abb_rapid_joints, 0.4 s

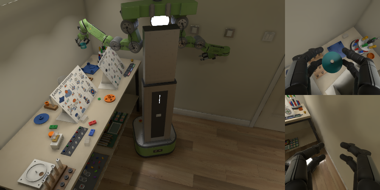R joints 88 8 60 7 101 -141 21, 267 -546 159, 67 51 -54, 60 -80 0, 40, tips 18 -28 147, 18 28 146, -18 28 146, -18 -28 147. L joints 62 -16 91 47 54 -112 100, 393 626 355, 48 28 -83, 50 -86 0, 48, tips 18 32 146, 18 -32 147, -18 -33 147, -18 33 147. Torso joints 820. Base. Camera -1398 336 1150, 76 -12 -64, -16 -99 -1
T_ROB_R: MoveAbsJ [88.3,7.7,60.4,6.7,101.3,-140.8,20.9], vmax, fine, tool0;
T_ROB_R: g_MoveTo 40.2;
T_ROB_R: Set_thumb [18.4,-28.1,146.6];
T_ROB_R: Set_index [18.4,28.1,146.5];
T_ROB_R: Set_middle [-18.4,28.1,146.2];
T_ROB_R: Set_ring [-18.4,-28.0,146.6];
T_ROB_L: MoveAbsJ [62.3,-16.4,91.3,46.8,53.7,-112.0,99.7], vmax, fine, tool0;
T_ROB_L: g_MoveTo 47.8;
T_ROB_L: Set_thumb [18.4,32.0,146.3];
T_ROB_L: Set_index [18.4,-31.8,146.7];
T_ROB_L: Set_middle [-18.4,-33.2,147.0];
T_ROB_L: Set_ring [-18.4,32.8,146.7];
Set_torso [820.1];
Set_base [0.0,0.0,0.0];

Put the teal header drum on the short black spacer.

T_ROB_R: MoveAbsJ [88.7,7.5,60.8,6.4,101.6,-141.2,20.9], vmax, fine, tool0;
T_ROB_R: g_MoveTo 40.4;
T_ROB_R: Set_thumb [18.4,-27.5,146.9];
T_ROB_R: Set_index [18.4,28.6,146.4];
T_ROB_R: Set_middle [-18.4,28.4,146.2];
T_ROB_R: Set_ring [-18.4,-28.0,146.0];
T_ROB_L: MoveAbsJ [62.9,-16.8,91.6,47.1,54.2,-112.3,99.5], vmax, fine, tool0;
T_ROB_L: g_MoveTo 48.0;
T_ROB_L: Set_thumb [18.4,32.2,146.3];
T_ROB_L: Set_index [18.4,-32.2,146.5];
T_ROB_L: Set_middle [-18.4,-19.4,144.6];
T_ROB_L: Set_ring [-18.4,19.2,143.6];
Set_base [47.1,-11.6,-8.6];
